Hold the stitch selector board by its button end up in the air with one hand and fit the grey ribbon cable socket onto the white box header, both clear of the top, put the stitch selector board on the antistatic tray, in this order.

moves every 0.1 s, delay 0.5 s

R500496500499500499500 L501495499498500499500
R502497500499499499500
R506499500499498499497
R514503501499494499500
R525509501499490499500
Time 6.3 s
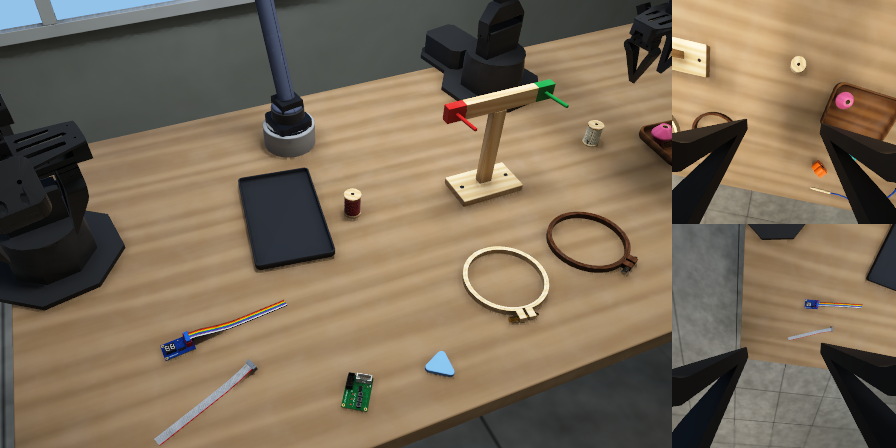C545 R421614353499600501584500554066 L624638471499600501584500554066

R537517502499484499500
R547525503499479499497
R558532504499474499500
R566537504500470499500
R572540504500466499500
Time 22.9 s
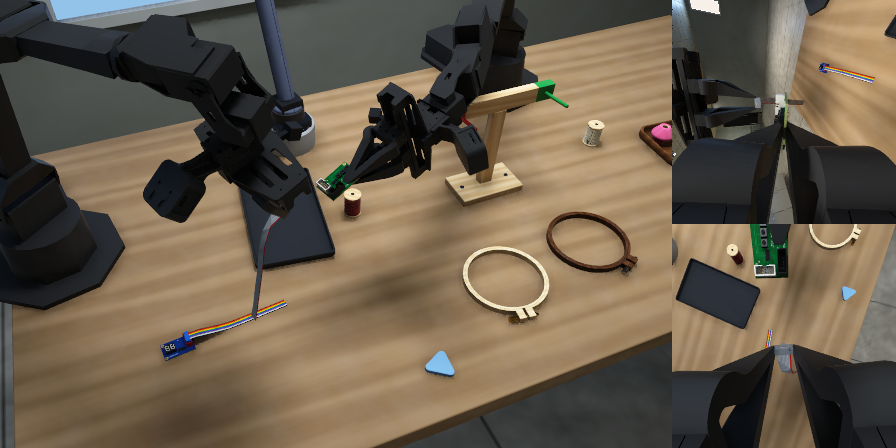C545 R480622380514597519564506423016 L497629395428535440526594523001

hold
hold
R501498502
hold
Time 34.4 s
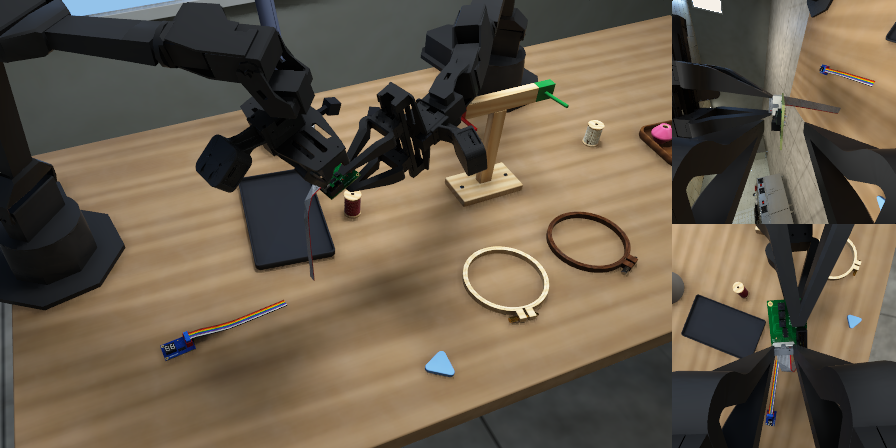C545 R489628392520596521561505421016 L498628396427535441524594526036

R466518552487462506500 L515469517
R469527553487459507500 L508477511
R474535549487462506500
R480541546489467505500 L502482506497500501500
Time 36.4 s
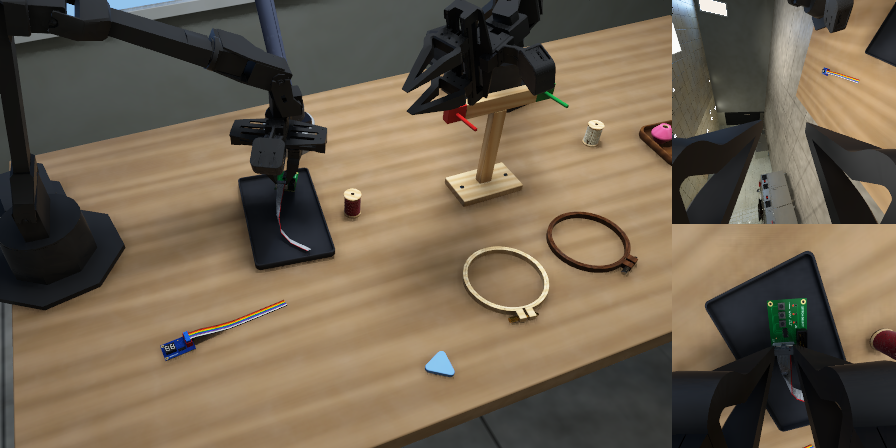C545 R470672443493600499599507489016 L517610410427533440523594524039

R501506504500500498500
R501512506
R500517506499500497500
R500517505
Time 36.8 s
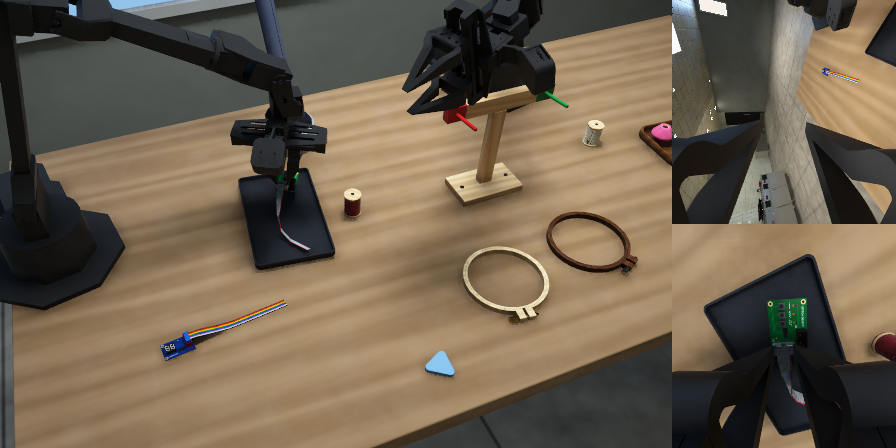C545 R471673443493600499599507489016 L517610410427533440523594524039

R500514503
R501509502500499498500
hold
hold
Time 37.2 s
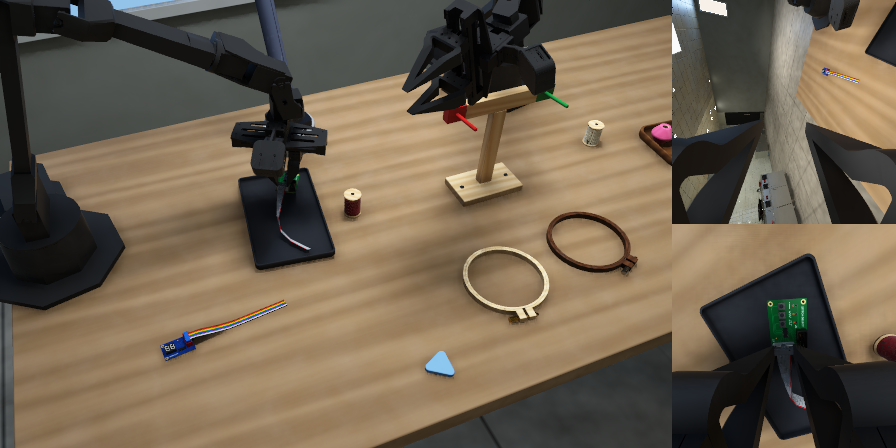C545 R471674444494600499599506488016 L517610410427533440523594524039

hold
R504493501500500497500
R507486502501500496510
R508484502501500495504
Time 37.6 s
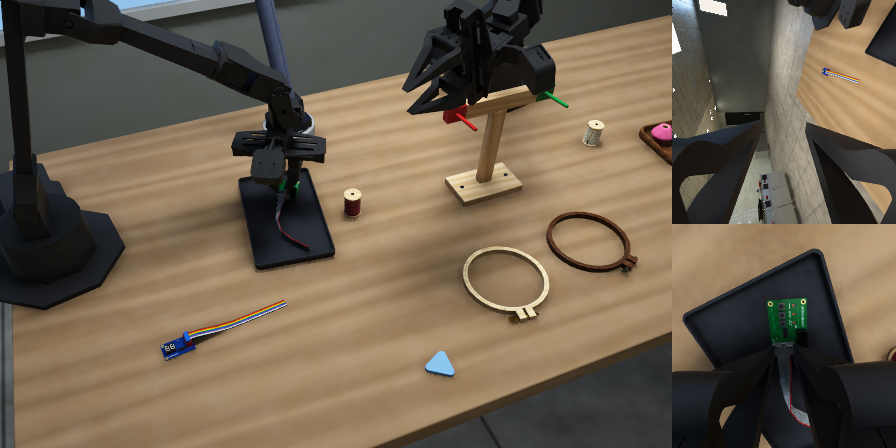C545 R471680445495600498599504488016 L517610410427533440523594524039

R508483502
R508478502
R507472502
R506458502
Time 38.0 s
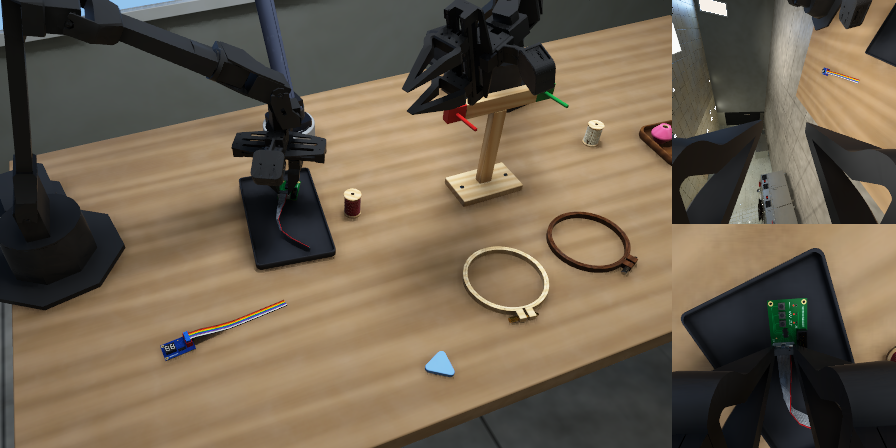C545 R471680445496600498599504488017 L517610410427533440523594524039

R506444502501500496510
R505430502
R504425503501500496519
R503432502
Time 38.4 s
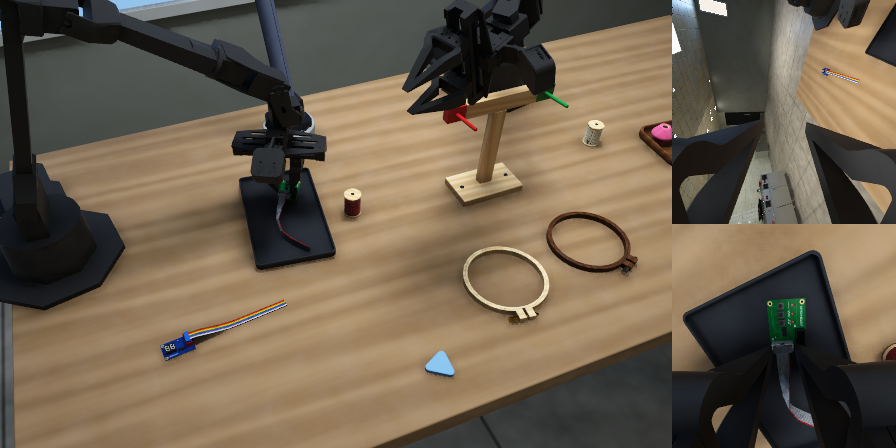C545 R471678445496600498599503488020 L517610410427533440523594524039

R503445502
R503462502
R503474502
hold
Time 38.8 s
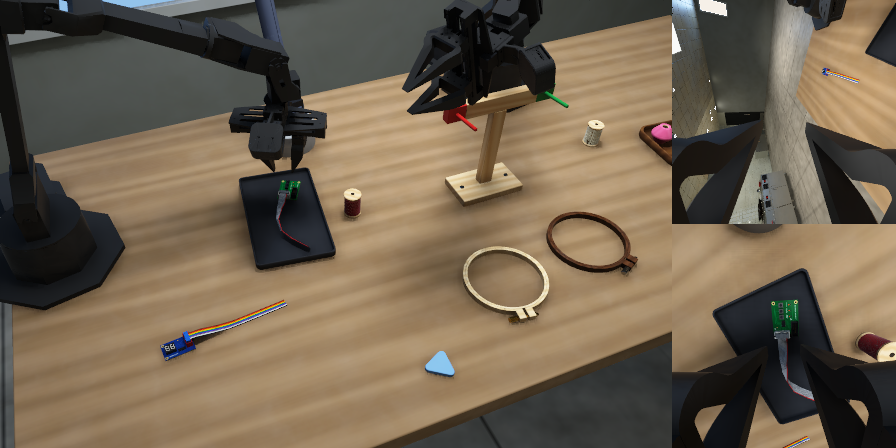C545 R471665445496600498599503488034 L517610410427533440523594524039

hold
hold
hold
hold
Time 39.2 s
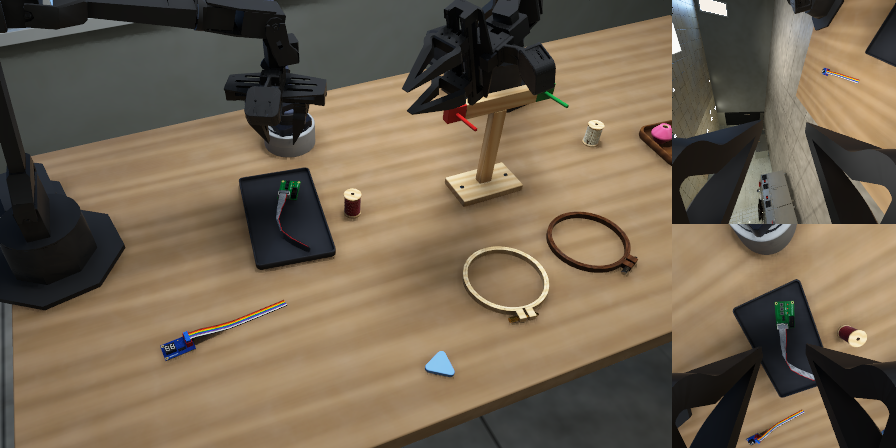C545 R472652445496600498599503488039 L517610410427533440523594524039

hold
hold
hold
hold
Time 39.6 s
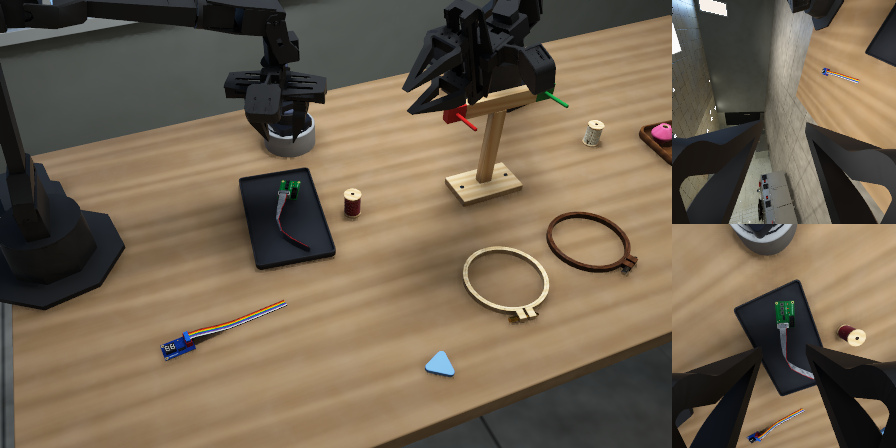C545 R471652445496600498599504488039 L517610410427533440523594524039

hold
hold
hold
hold
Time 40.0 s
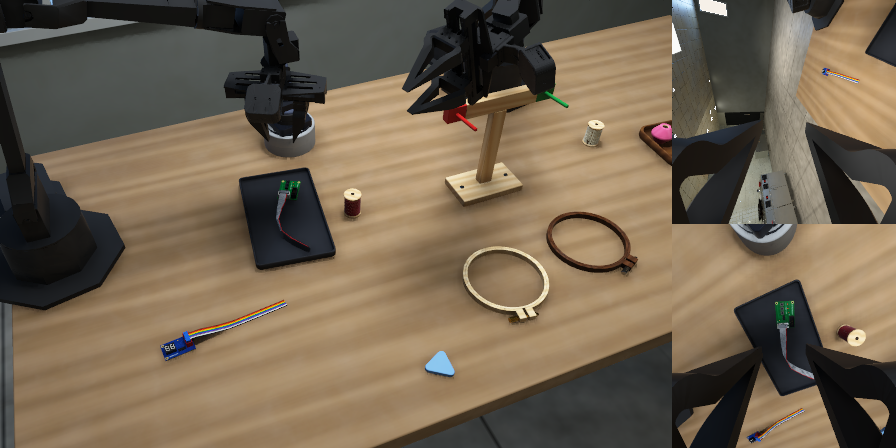C545 R471652445496600498599503488039 L517610410427533440523594524039

done
